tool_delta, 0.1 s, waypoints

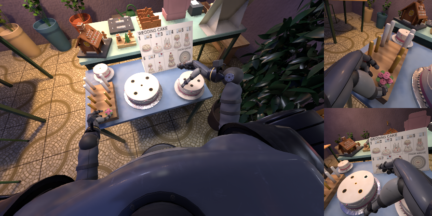R 98 423 389, -79 62 -1, -11 -12 99, 96, tips 15 -12 123, 21 106 124, 4 106 125, -13 107 122, -28 104 102. L -344 605 253, 31 66 68, 91 0 -42, 30, tips 15 -16 124, 15 -79 125, 6 -44 73, -10 -40 65, -21 -39 59. Base. Head -16 64. Camera 694, 0 90 43, 100 0 0

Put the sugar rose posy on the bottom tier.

R500500500 L499499523500500500505t500504500i500498500m500500502r500500502l500500500 B500500500
